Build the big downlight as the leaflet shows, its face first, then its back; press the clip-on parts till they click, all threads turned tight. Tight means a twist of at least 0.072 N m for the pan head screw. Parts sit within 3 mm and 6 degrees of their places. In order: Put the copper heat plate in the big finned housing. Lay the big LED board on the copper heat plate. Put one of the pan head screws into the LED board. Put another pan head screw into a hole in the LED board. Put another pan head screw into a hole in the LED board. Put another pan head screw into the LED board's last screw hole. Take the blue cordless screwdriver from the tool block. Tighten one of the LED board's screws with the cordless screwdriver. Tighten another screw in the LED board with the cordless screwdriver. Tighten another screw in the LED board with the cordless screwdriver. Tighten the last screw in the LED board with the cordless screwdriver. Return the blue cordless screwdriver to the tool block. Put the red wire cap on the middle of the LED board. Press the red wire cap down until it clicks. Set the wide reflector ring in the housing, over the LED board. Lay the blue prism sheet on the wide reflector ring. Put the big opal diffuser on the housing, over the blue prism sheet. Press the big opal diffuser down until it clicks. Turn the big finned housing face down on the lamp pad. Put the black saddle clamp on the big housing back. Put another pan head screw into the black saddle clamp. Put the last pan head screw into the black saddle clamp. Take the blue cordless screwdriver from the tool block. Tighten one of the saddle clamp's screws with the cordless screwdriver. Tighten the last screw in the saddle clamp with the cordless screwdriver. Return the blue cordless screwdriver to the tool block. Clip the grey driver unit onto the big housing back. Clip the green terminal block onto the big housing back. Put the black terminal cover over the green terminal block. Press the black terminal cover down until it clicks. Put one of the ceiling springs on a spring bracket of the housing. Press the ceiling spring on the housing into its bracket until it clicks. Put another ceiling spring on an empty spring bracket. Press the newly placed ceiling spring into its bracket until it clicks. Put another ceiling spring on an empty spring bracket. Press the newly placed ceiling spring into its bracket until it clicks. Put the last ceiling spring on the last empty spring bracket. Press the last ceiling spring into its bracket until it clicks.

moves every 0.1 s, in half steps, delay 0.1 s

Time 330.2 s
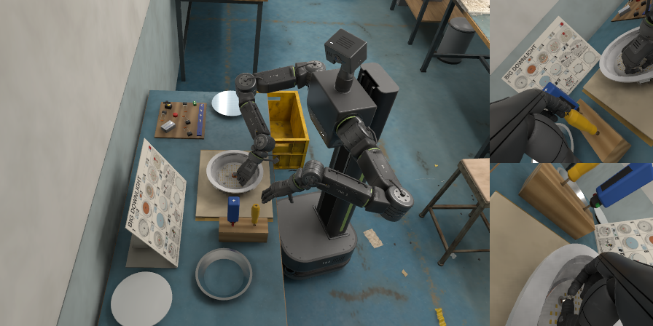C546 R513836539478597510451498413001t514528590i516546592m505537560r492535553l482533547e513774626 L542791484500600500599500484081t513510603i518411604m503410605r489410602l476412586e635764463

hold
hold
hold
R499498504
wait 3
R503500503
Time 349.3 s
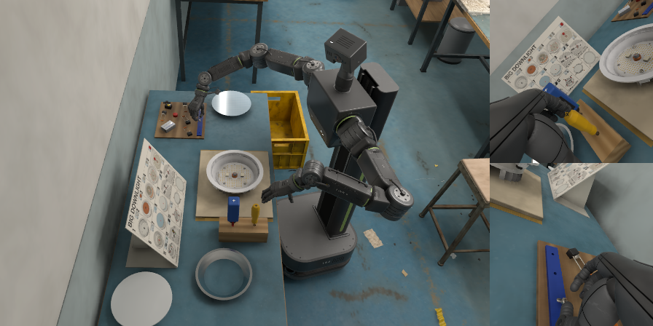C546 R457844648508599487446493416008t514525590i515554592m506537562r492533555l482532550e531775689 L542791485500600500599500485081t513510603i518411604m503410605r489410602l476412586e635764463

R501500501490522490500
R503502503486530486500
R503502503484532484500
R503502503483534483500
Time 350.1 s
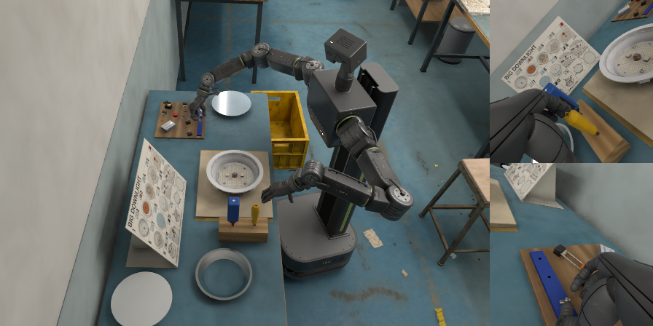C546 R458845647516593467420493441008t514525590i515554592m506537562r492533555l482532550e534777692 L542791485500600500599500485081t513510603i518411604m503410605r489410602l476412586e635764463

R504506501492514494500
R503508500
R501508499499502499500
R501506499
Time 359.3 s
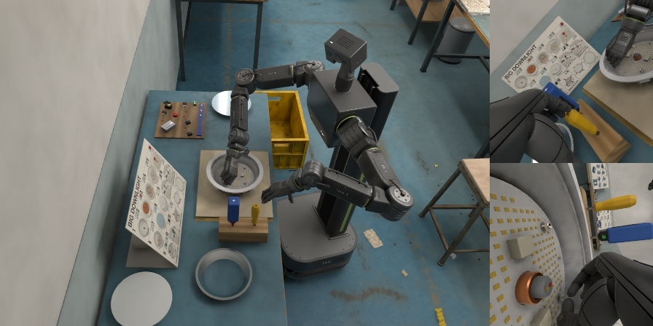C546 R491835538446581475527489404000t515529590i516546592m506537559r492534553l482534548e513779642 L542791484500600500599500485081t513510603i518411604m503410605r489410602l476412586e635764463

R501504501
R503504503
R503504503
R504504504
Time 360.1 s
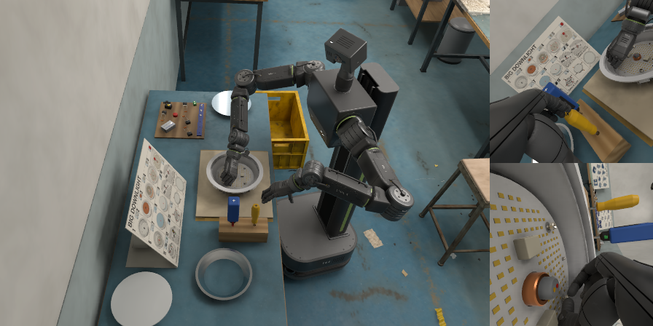C546 R491836538446581475527489404001t515528590i516547592m506537559r492534553l482534548e513781642 L542791484500600500599500485081t513510603i518411604m503410605r489410602l476412586e635764463

Rt500501500i500499500
Rt500499500i500499500
Ri500501500
Rt500498500i500502500
Rt500497500i500503500
Rt500497500i500503500
Rt500498500i499503500
Ri499504500m500500502r500500501l500500501
Rr500500502
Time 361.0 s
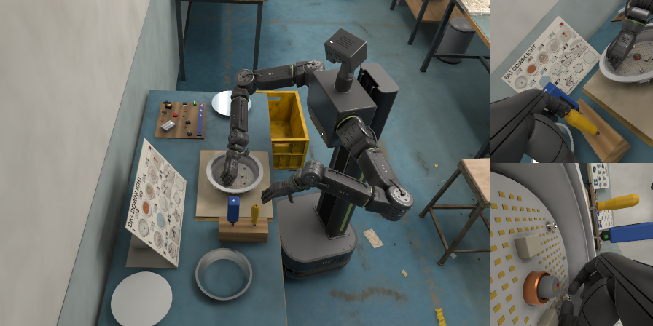C546 R491837538446581475527489404005t515526590i515550592m506537559r492534553l482534548e513781642 L542791484500600500599500484081t513510603i518411604m503410605r489410602l476412586e635764463

hold
Rm500500502l500500501
Rr500500501
R501498501
R501494501l501499501
R501490501501500499500
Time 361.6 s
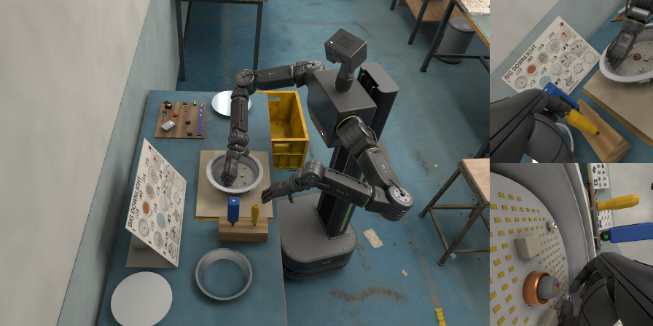C546 R491837538446581475527489404007t515525590i515553592m506536562r492534555l482534549e513780642 L542791484500600500599500485081t513510603i518411604m503410605r489410602l476412586e635764463

R501486501504498493500
R501484501507498484500
R501482501511496475500
R500482503514498472500
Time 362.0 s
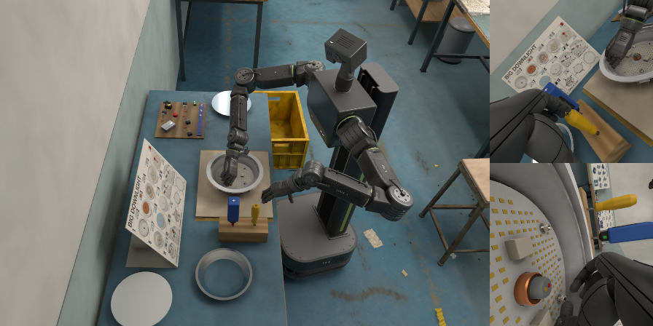C546 R492835538451584477528490404007t515525590i515553592m506536562r492534555l482533550e511773639 L542791484500600500599500485081t513510603i518411604m503410605r489410602l476412586e635764463

R497482503514498472500
R499486501510500479500
R501490501506500486500
Re500490492
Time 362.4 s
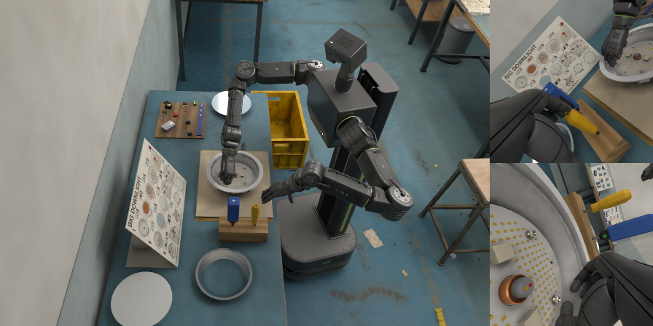C546 R491833538464592483527493404007t515525590i515553592m506536562r492534555l482533550e511763634 L542791484500600500599500485081t513510603i518411604m503410605r489410602l476412586e635764463

R503498503
hold
hold
R500480508500504500500t500499501i500501500
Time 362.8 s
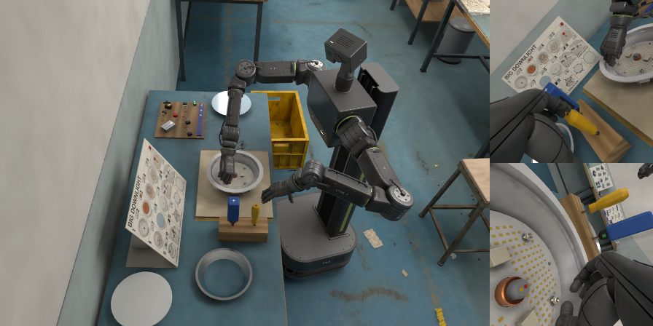C546 R492832538466593484527493404007t515525590i515553592m506536562r492534555l482533550e511762634 L542791484500600500599500484081t513510603i518411604m503410605r489410602l476412586e636764463

R497462520501510499500
R489446548500516497500t500499500
R482446575501522496500e503456565
R473458603500526494500e507462589
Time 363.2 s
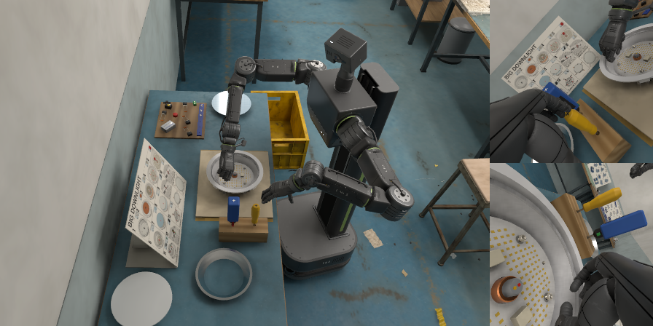C546 R490826543466593486521493403008t515524591i515554592m506537562r492534555l482533550e511757640 L542791484500600500599500484081t513510603i518411604m503410605r489410602l476412586e636764463

R468472620500528494500e513472598
R465486629501530493500
R463496630501530493500
R463506630501530493500
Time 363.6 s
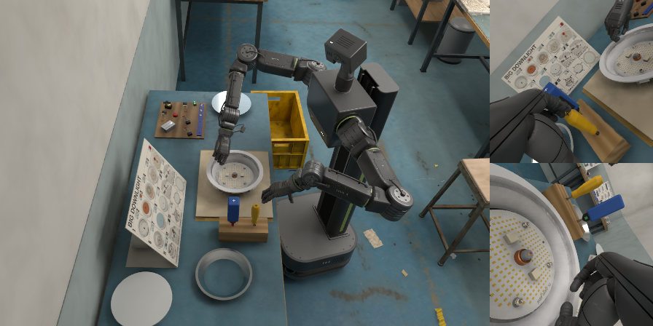C546 R485822562467594492505493400008t515524590i515554592m506537562r492534555l482533550e514753658 L542791484500600500599500484081t513510603i518411604m503410605r489410602l476412586e635764463

R463510630500530494500
R465516632500532494500e536504589
R465518632499532493500e538508583
R463520630499530493500
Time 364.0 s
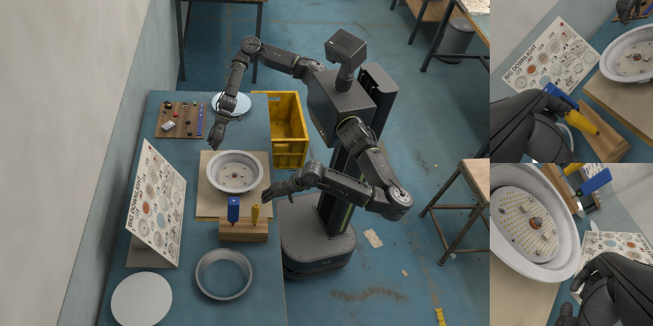C546 R478824584469595497487493401008t515524590i515554592m506537562r492534555l482533550e520754674 L542791484500600500599500484081t513510603i518411604m503410605r489410602l476412586e635764463

R465522629499530493500
R463526627500530494500
R463528627500530494500
R463530627500530494500e545530559
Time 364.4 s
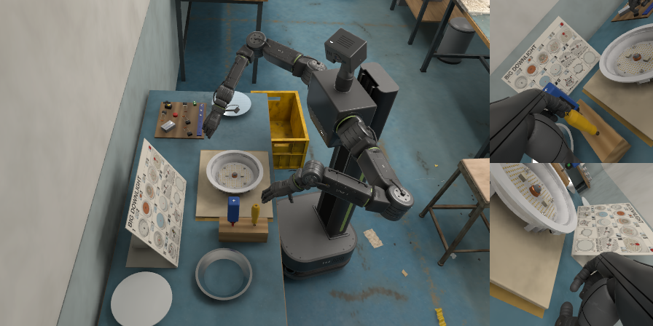C546 R472828606473596501469492405008t515524590i515554592m506537562r492534555l482533550e527758687 L542791484500600500599500484081t513510603i518411604m503410605r489410602l476412586e636764463

R465530629499530493500e544526549
R465532629499530493500e540524545
R463532627497530494500e537520537
R465534626499532496500e530516530
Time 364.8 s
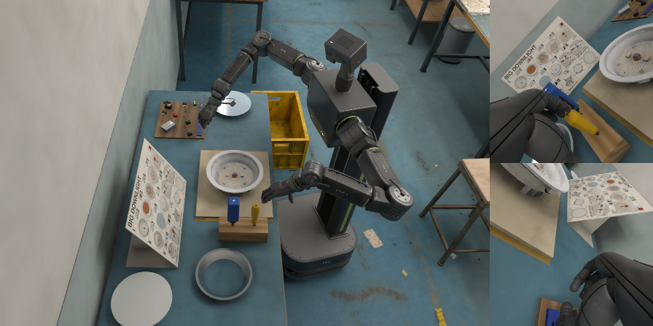C546 R466833627477597504453493412008t515524590i515554592m506537562r492534555l482533550e535762695 L542791484500600500599500485081t513510603i518411604m503410605r489410602l476412586e635764463

R465538623499530496500e524516521
R468538615497528497500e518516516
R470536603497526497500
R478532579499520499500
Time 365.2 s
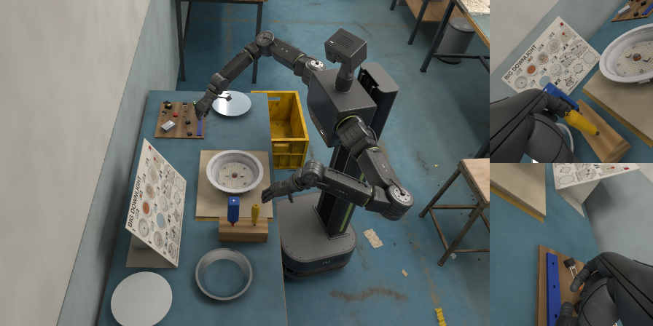C546 R460840648481598506439493421008t515524590i515554592m506537562r492534555l482533550e539765698 L542791485500600500599500485081t513510603i518411604m503410605r489410602l476412586e635764463

R485526555499516499500
R493516530
hold
hold
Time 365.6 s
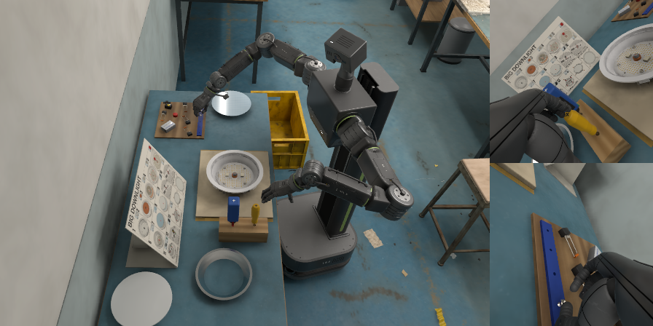C546 R458844657482598506432493427008t515524590i515554592m506537562r492534555l482533550e539766698 L542791485500600500599500485081t513510603i518411604m503410605r489410602l476412586e635764463

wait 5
R501498499
hold
hold
hold
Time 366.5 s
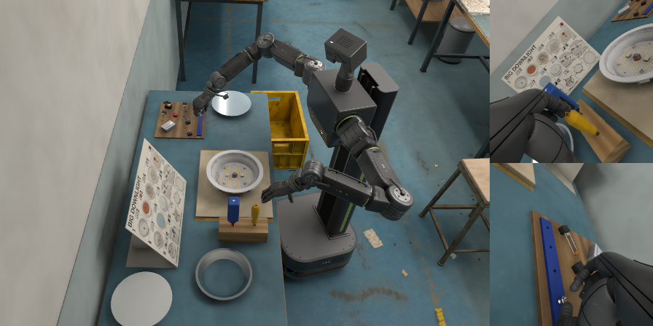C546 R457844657482598507432493427008t515524590i515554592m506537562r492534555l482533550e539766698 L542791485500600500599500484081t513510603i518411604m503410605r489410602l476412586e635764463

R503506500
R503514500
R501518501
R501514501
R501508501
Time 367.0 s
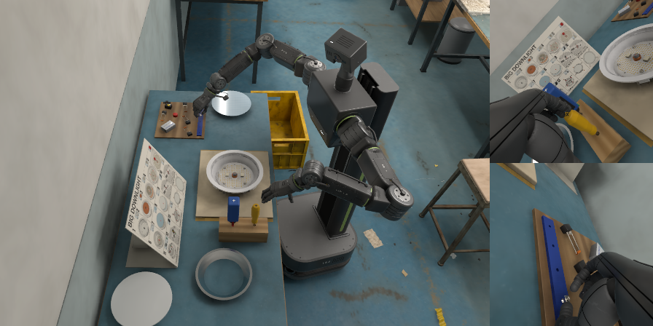C546 R458847657482598507432493427008t515524590i515554592m506537562r492534555l482533550e538768698 L542791485500600500599500485081t513510603i518411604m503410605r489410602l476412586e635764463

hold
R503500500
hold
Rt500505500i501495500
hold
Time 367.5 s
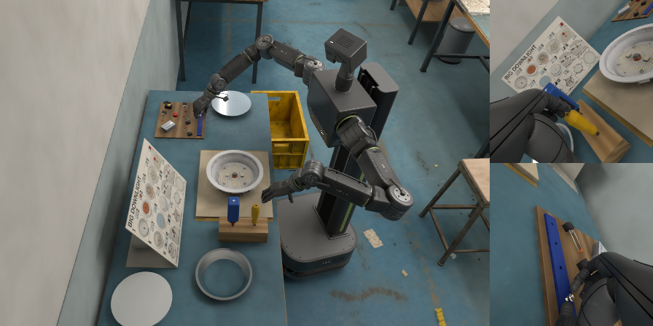C546 R458847657482598507432493427007t515525590i515553592m506537562r492534555l482533550e538768698 L542791485500600500599500485081t513510603i518411604m503410605r489410602l476412586e635764463

Ri501495500
Ri500495500
Ri500495500
Rt500498500i500499500
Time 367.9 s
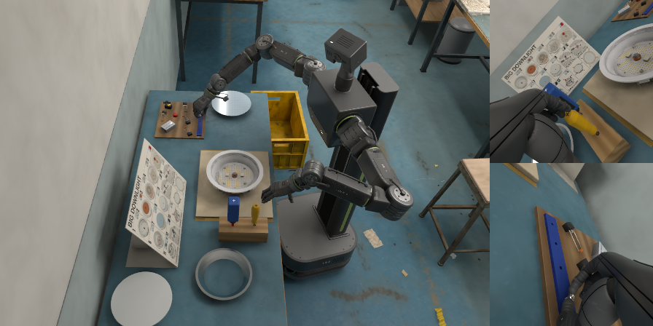C546 R458847657482598507432493427001t515529591i515547592m506537562r492534555l482533550e538768698 L542791484500600500599500485081t513510603i518411604m503410605r489410602l476412586e635764463

Rt500499499i500499499m500500499r500500499l500500499
Rt500502499i500498499m500500498r500500498l500500498
hold
R501496501m500500498r500500498
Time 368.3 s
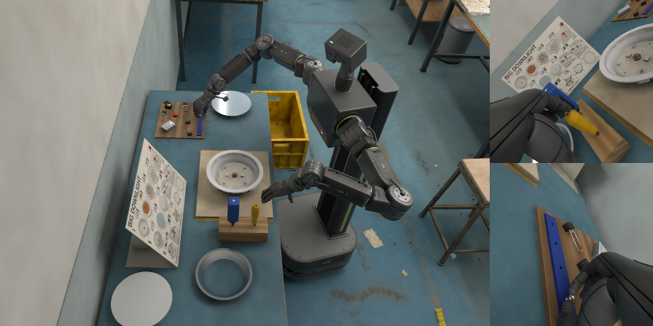C546 R458847657482598507432493427001t515528590i515547592m506537561r492534554l482533548e538768698 L542791485500600500599500485081t513510603i518411604m503410605r489410602l476412586e635764463

R501492501l500501499
R501488501i500498499
R503484500
R503482500
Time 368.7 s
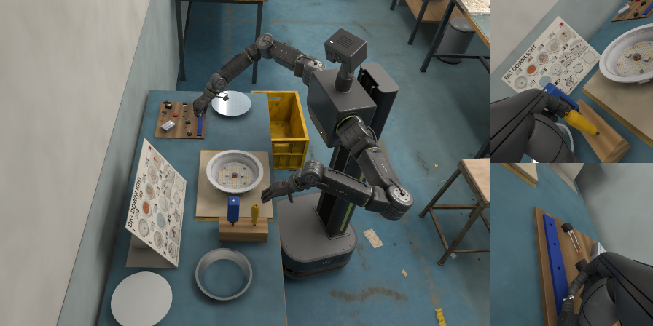C546 R458846657482598507432493427001t515528590i515546592m506537560r492534553l482534547e539767698 L542791485500600500599500484081t513510603i518411604m503410605r489410602l476412586e635764463

R501484499
hold
hold
hold
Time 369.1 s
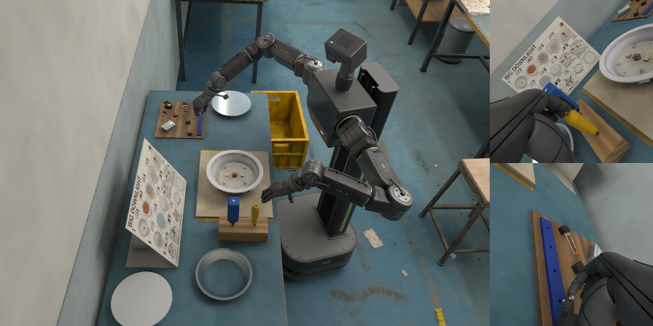C546 R457844657482598507432493427001t515528590i515546592m506537560r492534553l482534547e539767698 L542791485500600500599500485081t513510603i518411604m503410605r489410602l476412586e635764463

R507490493500496500500
R513482484500492500500
R521474470500486500500
R528470458500482500500
R534468446500480500500
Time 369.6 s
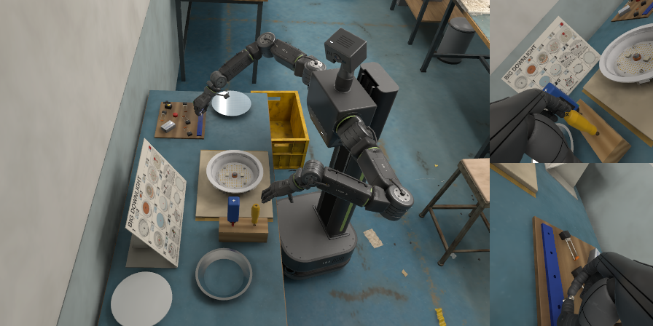C546 R459841653482598506436493424001t515528590i515546592m506537560r492534553l482534547e540766699 L542791485500600500599500484081t513510603i518411604m503410605r489410602l476412586e635764463

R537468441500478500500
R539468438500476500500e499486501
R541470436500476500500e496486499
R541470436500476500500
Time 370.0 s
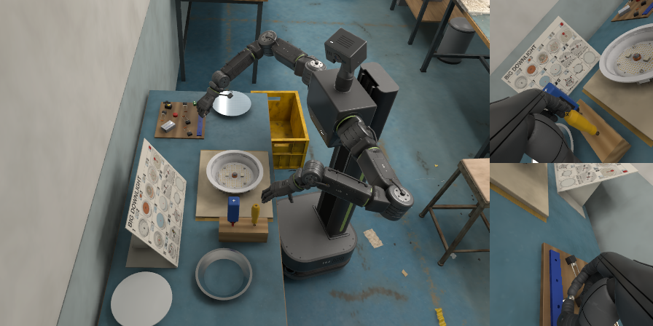C546 R465836644481598504446493416001t515528590i515546592m506537560r492534553l482534547e541764700 L542791485500600500599500485081t513510603i518411604m503410605r489410602l476412586e635764463

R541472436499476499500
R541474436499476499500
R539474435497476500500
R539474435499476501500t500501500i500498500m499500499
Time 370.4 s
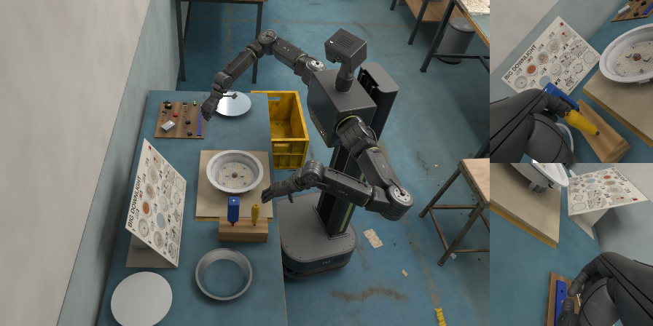C546 R472832632481598501458493409000t515529590i516545591m506537560r492534553l482534547e540762699 L542791484500600500599500485081t513510603i518411604m503410605r489410602l476412586e635764463

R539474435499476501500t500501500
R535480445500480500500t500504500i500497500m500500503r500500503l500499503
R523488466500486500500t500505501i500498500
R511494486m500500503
